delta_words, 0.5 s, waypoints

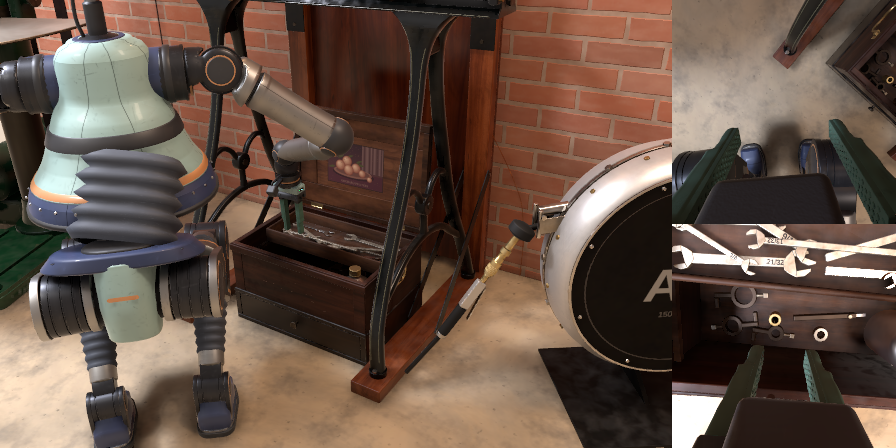R -151 864 1674, 4 100 3, 83 -1 -55, 36. L -499 611 1669, 0 100 0, 98 0 19, 80. Camera 1182, -2 46 89, 100 4 0

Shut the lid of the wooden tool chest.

R right 8 up 30 near 4 tipnear 4 tipleft 3 L right 0
